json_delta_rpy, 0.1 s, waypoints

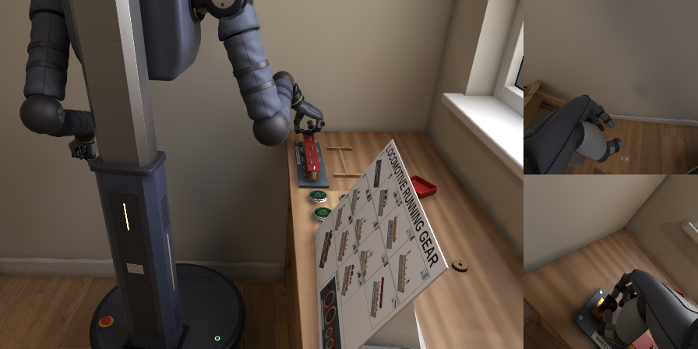R 370 -422 809, 0 0 -100, 38 -92 0, 13, tips 19 28 106, 17 67 108, 6 45 70, -10 41 62, -21 40 56. L 204 317 706, 0 0 -100, -70 -72 0, 10, tips 15 -29 124, 15 -64 126, 6 -44 74, -10 -40 66, -22 -39 59. Base. Camera -1017 -492 1418, 86 14 -49, 17 -99 1

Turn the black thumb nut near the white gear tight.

{"right": {"position": {"x": -0.7, "y": 0.9, "z": 0.9}, "grip": 0.11, "thumb": {"thumb_x": -15.9, "thumb_y": 1.3, "thumb_z": 0.0}, "index": {"index_x": 13.8, "index_y": -3.0, "index_z": 0.1}, "middle": {"middle_x": 0.0, "middle_y": 0.0, "middle_z": 0.1}, "ring": {"ring_x": -0.1, "ring_y": 0.1, "ring_z": -0.4}, "little": {"little_x": 0.4, "little_y": 0.0, "little_z": 0.1}}, "left": {"position": {"x": -0.2, "y": 0.1, "z": 0.3}, "rotation": {"roll": 0.0, "pitch": 0.0, "yaw": -0.5}, "thumb": {"thumb_x": -0.1, "thumb_y": 0.5, "thumb_z": 0.1}, "index": {"index_x": 0.2, "index_y": 0.3, "index_z": -0.9}, "middle": {"middle_x": -0.1, "middle_y": 0.2, "middle_z": -1.8}, "ring": {"ring_x": 0.0, "ring_y": 0.0, "ring_z": 0.2}, "little": {"little_x": 0.3, "little_y": -0.2, "little_z": -0.4}}, "base": {"forward": -0.1, "left": 0.0, "turn_left": 0.0}}
